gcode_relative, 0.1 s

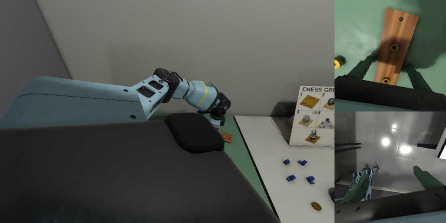R 350 -508 434, 0 0 -100, 0 -100 0, 110. L 498 507 13, 0 0 -100, 67 74 0, 86. Base. Head 70 40. Camera 79 80 623, 26 72 -64, 94 -34 0

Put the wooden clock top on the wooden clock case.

T2 G91 G1 X0.1 Y-0.2 Z-0.4 A0.0 B0.0 C0.0 S46.2
